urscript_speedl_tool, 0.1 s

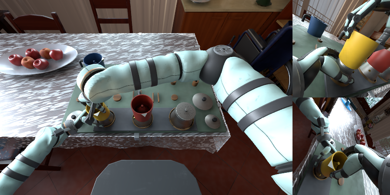R -188 420 213, 10 100 1, -90 9 42, 59, tips 13 4 105, 18 76 106, 3 76 105. L -186 507 216, 98 21 1, 1 -1 -100, 71, tips 13 2 105, 18 -81 106, 3 -81 105. Head 0 49. Camera 1320, 0 85 52, 100 0 0

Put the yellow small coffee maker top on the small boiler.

speedl(in_tool([-0.007, -0.022, 0.014, -0.17, 0.18, -0.01]), a=5) # right
rq_move(116) # right
set_thumb([0.000, 0.000, 0.000]) # right
set_index([0.000, 0.000, 0.000]) # right
set_middle([0.000, 0.000, 0.000]) # right
speedl(in_tool([0.000, 0.000, 0.000, 0.00, 0.00, 0.00]), a=5) # left
rq_move(30) # left
set_thumb([0.000, 0.000, 0.000]) # left
set_index([0.000, 0.000, 0.000]) # left
set_middle([0.000, 0.000, 0.000]) # left
set_head([0.00, 0.00])
